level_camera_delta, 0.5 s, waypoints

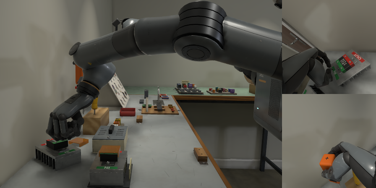R -217 32 923, -58 58 -57, -71 -1 70, 36, tips 17 16 124, 25 68 124, 6 68 124, -15 69 121. L -204 235 672, -1 100 1, 69 0 72, 0, tips 17 -37 107, 25 -55 109, 6 -44 69, -13 -41 61. Base. Camera 1160, 0 15 99, 100 -1 0

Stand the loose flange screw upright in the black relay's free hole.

R501499500500500500485t504541487i499479493m500487494r499495499 L496494502475559496500t501499499i500501499m500500500r500500500
